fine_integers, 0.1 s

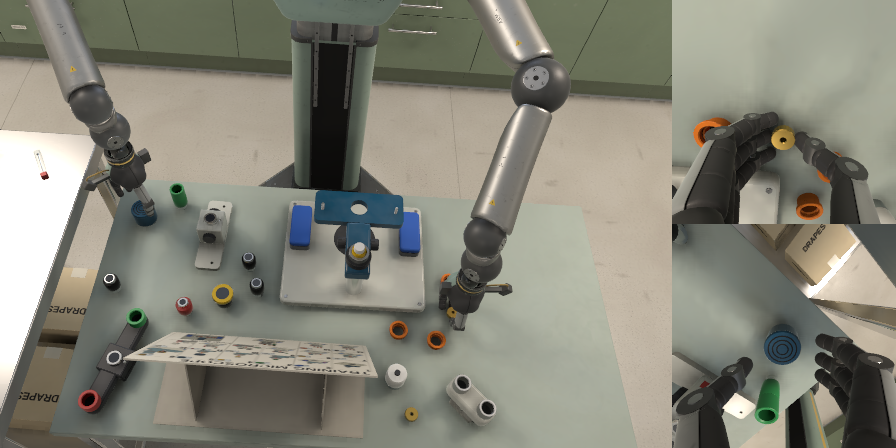R 402 -434 79, 0 0 -100, -71 -71 0, 71, tips 0 -46 144, 23 44 146, 0 44 146, -23 44 146. L 615 307 19, 0 -1 -100, 100 0 0, 23, tips 0 20 144, 23 -15 146, 0 -20 147, -23 -16 146. Base. Camera 1149 10 1182, -54 2 -84, -4 100 5
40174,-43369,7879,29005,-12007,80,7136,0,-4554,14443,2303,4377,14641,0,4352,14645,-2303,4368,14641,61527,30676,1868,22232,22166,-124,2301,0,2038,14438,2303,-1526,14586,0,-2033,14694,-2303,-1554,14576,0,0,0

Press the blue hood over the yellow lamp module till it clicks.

40177,-43348,7877,29009,-12013,81,7157,0,-4591,14442,2303,4410,14642,0,4357,14643,-2303,4403,14642,61541,30677,1873,22221,22157,-143,830,0,1656,14332,2303,-1513,14591,0,-1372,14515,-2303,-1565,14580,12,1,-1
